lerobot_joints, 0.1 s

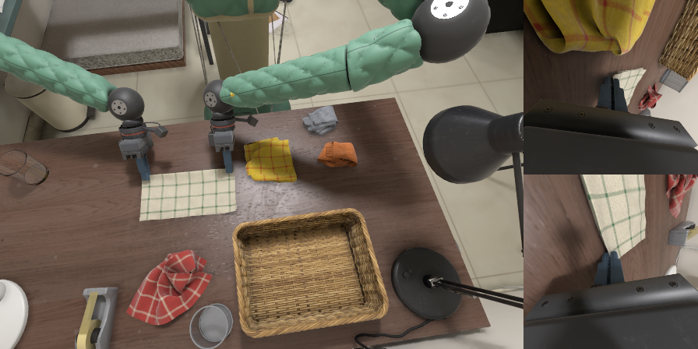R joints 80 67 -110 131 -159 61 -2, 658 -310 19, 67 0 -74, 74 0 67, 2. L joints 93 17 -121 120 35 -80 30, 657 -62 20, 67 0 -75, 75 -1 67, 2. Torso joints 593. Base. Camera 997 16 740, -40 2 -92, 9 100 -1
{"right_j1.pos": 79.8, "right_j2.pos": 67.2, "right_j3.pos": -110.3, "right_j4.pos": 130.6, "right_j5.pos": -159.0, "right_j6.pos": 61.4, "right_j7.pos": -2.3, "right_grip.pos": 2, "left_j1.pos": 92.6, "left_j2.pos": 17.3, "left_j3.pos": -121.3, "left_j4.pos": 120.3, "left_j5.pos": 34.6, "left_j6.pos": -79.7, "left_j7.pos": 29.5, "left_grip.pos": 2, "t1.pos": 593.5, "forward.pos": 0.0, "left.pos": 0.0, "turn_left.pos": 0.0}

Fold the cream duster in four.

{"right_j1.pos": 79.9, "right_j2.pos": 67.1, "right_j3.pos": -110.2, "right_j4.pos": 130.5, "right_j5.pos": -158.9, "right_j6.pos": 61.3, "right_j7.pos": -2.4, "right_grip.pos": 0, "left_j1.pos": 92.5, "left_j2.pos": 17.4, "left_j3.pos": -121.3, "left_j4.pos": 120.3, "left_j5.pos": 34.2, "left_j6.pos": -79.6, "left_j7.pos": 29.7, "left_grip.pos": 1, "t1.pos": 593.5, "forward.pos": 0.0, "left.pos": 0.0, "turn_left.pos": 0.0}
